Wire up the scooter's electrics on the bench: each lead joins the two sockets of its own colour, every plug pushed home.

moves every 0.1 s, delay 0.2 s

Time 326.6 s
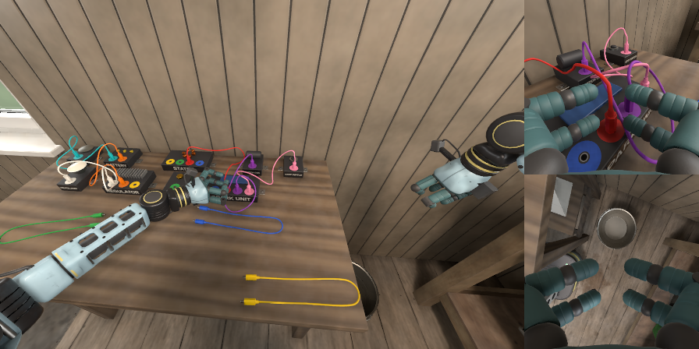C543 R600595333495598517596500527022t519481609i519519609m481519609r481481609e619571255 L467614368581514557558501419023t519519609i519480609m481480609r481520609e390593269

L475472480492502516500
L477473479488504529500
L481481479486506539500
L484490480486509547500
L488497479486512550500
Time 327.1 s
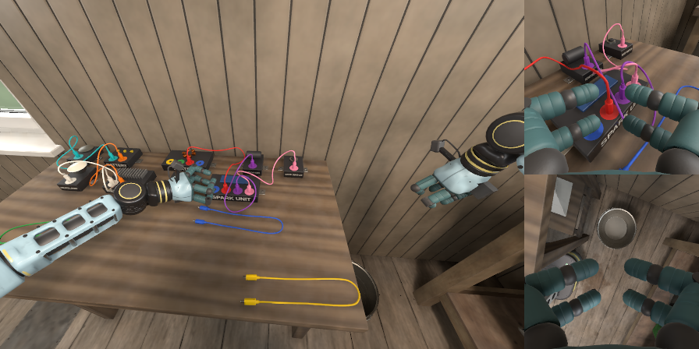C543 R600595333495598517596500527022t519481609i519519609m481519609r481481609e619571255 L459606361579531554555504417022t519519609i519481609m481481609r481519609e379577265

L492502478486516551500
L497505475485519549500
L501511473483523547500
L503517472481527544500
L504525474484528537500
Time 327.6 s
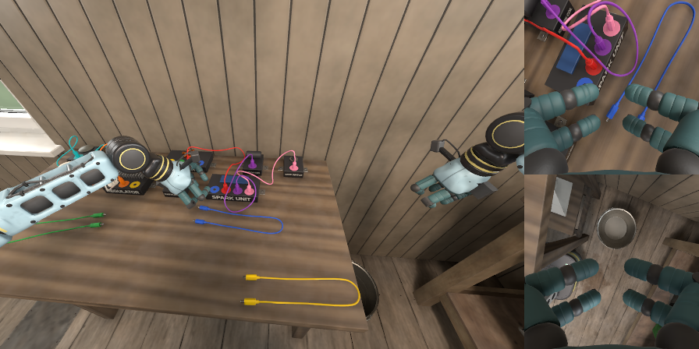C543 R600595333495598517596500527022t519481609i519519609m481519609r481481609e619571255 L455606350545585528529516406022t519519609i519481609m481481609r481519609e381566276

L503534477489527525500
L502537482494521514500
L501534488
L500524493
L500513497
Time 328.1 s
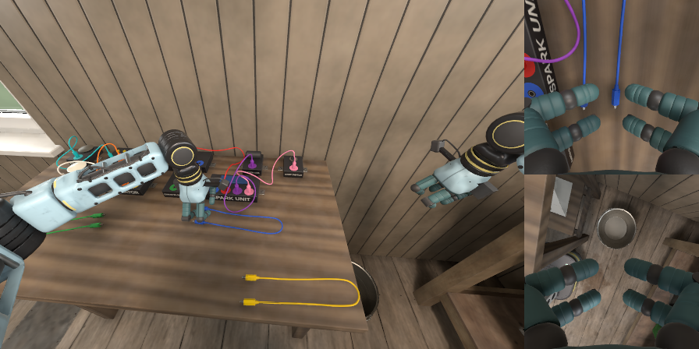C543 R599595333495598517596500527022t519481609i519519609m481519609r481481609e618571255 L455618339505600500487501401022t519519609i519481609m481481609r481519609e393568290

hold
hold
hold
L499503499
L499507499500499500500
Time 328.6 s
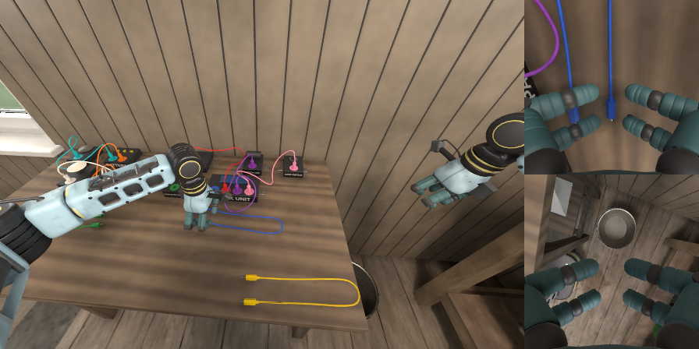C543 R600595333495598517596500527022t519481609i519519609m481519609r481481609e618571255 L455624338503600499483500401022t519519609i519481609m481481609r481519609e394570290

L499513500500498500500
L499518501501497500500
L499520501
L499519500
L500514499
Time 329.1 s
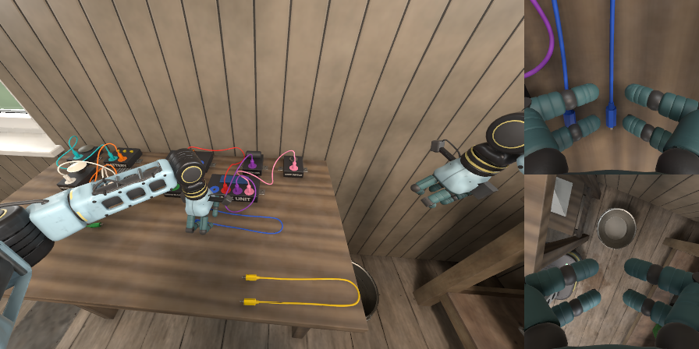C543 R600595333495598517596500527022t519481609i519519609m481519609r481481609e619571255 L455629338503600500486500401022t519519609i519481609m481481609r481519609e394572290

L499510499
L499506499500500499500
L499505499
hold
hold
